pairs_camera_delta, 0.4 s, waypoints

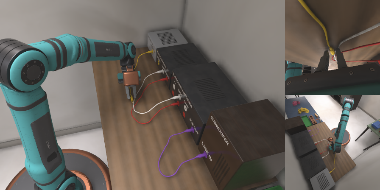R -55 6 1073, 12 98 16, 98 -14 14, 21. Camera 1580, 0 -69 -72

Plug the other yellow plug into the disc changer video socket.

position x=+0 y=+3 z=+3 rotation rx=-0.1 ry=+0.1 rz=-0.1 grip=-21
